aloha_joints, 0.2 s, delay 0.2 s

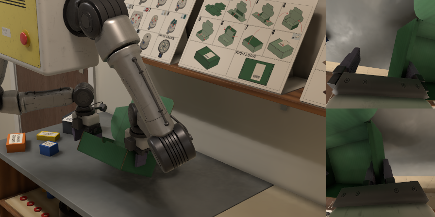R joints 7 37 -61 121 26 -83 66, 243 -120 127, 2 15 -99, -2 -99 -15, 16. L joints -17 20 -31 121 8 -94 41, 230 147 118, 2 -3 -100, 8 -100 3, 94. Torso joints 557. Base. Camera -735 -1295 855, 64 69 -34, 74 -68 1
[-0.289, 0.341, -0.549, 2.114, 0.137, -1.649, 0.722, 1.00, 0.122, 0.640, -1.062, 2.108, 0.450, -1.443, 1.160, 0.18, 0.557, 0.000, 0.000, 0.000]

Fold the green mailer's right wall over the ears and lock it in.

[-0.285, 0.344, -0.533, 2.104, 0.141, -1.652, 0.721, 1.00, 0.142, 0.585, -1.079, 2.078, 0.425, -1.499, 1.158, 0.00, 0.557, 0.000, 0.000, 0.000]
